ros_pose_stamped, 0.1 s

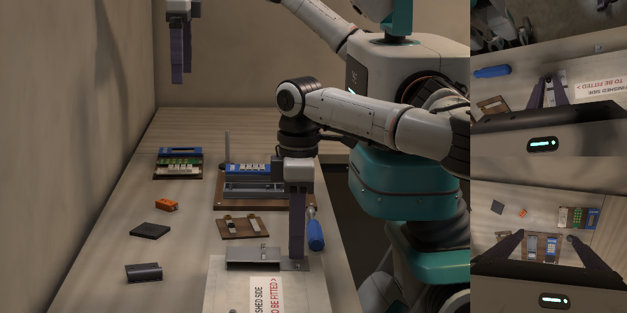R 500 -160 268, 0 0 -100, -13 -99 0, 128. L 306 333 56, 0 0 -100, 11 99 0, 21. Base. Camera 471 1493 560, -5 -96 -28, -100 5 0
right_pose: {position: {x: 0.4995, y: -0.1602, z: 0.2676}, orientation: {x: 0.998, y: -0.064, z: 0.001, w: 0.000}}
right_gripper: {position: 0.1280}
left_pose: {position: {x: 0.3061, y: 0.3326, z: 0.0555}, orientation: {x: -0.054, y: -0.999, z: 0.000, w: 0.001}}
left_gripper: {position: 0.0210}
base: {forward: 0.0000, left: 0.0000, turn_left: 0.000}

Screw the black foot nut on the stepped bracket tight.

right_pose: {position: {x: 0.4996, y: -0.1603, z: 0.2677}, orientation: {x: 0.998, y: -0.064, z: 0.001, w: 0.000}}
left_pose: {position: {x: 0.3060, y: 0.3324, z: 0.0555}, orientation: {x: 0.189, y: -0.982, z: 0.000, w: 0.001}}
base: {forward: -0.0001, left: 0.0000, turn_left: 0.000}
